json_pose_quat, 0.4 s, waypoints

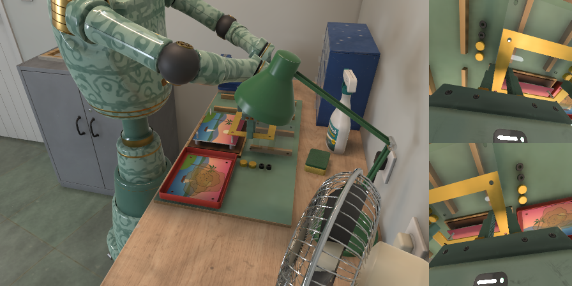R 461 -80 979, -1 0 -100, 0 -100 0, 25. L 460 94 979, 1 0 -100, 1 -100 0, 25. Base. Camera 584 -968 1534, -22 80 -56, 97 26 -1
{"right": {"position": [0.461, -0.080, 0.979], "rotation": [0.001, 1.000, 0.002, -0.003], "gripper": 0.025}, "left": {"position": [0.460, 0.094, 0.979], "rotation": [0.001, -1.000, -0.006, -0.006], "gripper": 0.025}, "base": [0.000, 0.000, 0.000]}

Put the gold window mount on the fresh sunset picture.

{"right": {"position": [0.372, -0.081, 0.981], "rotation": [0.003, 1.000, 0.002, -0.007], "gripper": 0.021}, "left": {"position": [0.370, 0.094, 0.977], "rotation": [0.003, -1.000, -0.001, 0.000], "gripper": 0.022}}
